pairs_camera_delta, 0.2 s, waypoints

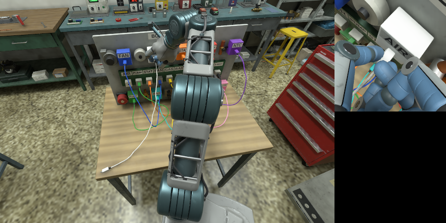R -42 -237 701, -35 9 93, 94 -1 35, 0, tips 0 -26 158, -23 0 98, 0 -15 133, 1 0 149. Base. Head 9 50. Camera 698, 0 -65 -76

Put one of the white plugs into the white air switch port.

position x=+1 y=+1 z=-1 rotation rx=-0.1 ry=+0.1 rz=+0.0 thumb thumb_x=+0 thumb_y=-4 thumb_z=-3 index index_x=+0 index_y=+0 index_z=+0 middle middle_x=+0 middle_y=+5 middle_z=+6 ring ring_x=+3 ring_y=+0 ring_z=-2 | head pan=-0.1 tilt=+0.0
